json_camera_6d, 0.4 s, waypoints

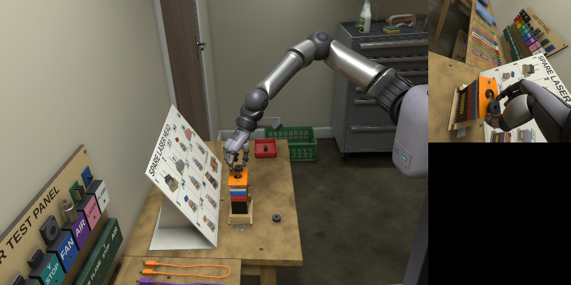R 72 73 1032, 9 87 49, -76 38 -52, 20, tips 13 17 104, 13 62 105, 5 37 62, -9 34 56. Base. Camera 734, -10 -86 -49
{"arm": {"position": [0.072, 0.073, 1.032], "rotation": [0.639, 0.328, -0.696, -0.764, 0.380, -0.522], "gripper": 0.020, "thumb": [0.013, 0.017, 0.104], "index": [0.013, 0.062, 0.105], "middle": [0.005, 0.037, 0.062], "ring": [-0.009, 0.034, 0.056]}, "base": [0.000, 0.000, 0.000]}

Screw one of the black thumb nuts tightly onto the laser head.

{"arm": {"position": [0.072, 0.072, 1.033], "rotation": [0.638, 0.328, -0.696, -0.764, 0.380, -0.522], "gripper": 0.012, "thumb": [0.013, 0.023, 0.104], "index": [0.013, 0.057, 0.105], "middle": [0.005, 0.037, 0.061], "ring": [-0.009, 0.034, 0.056]}, "base": [0.000, 0.000, 0.000]}
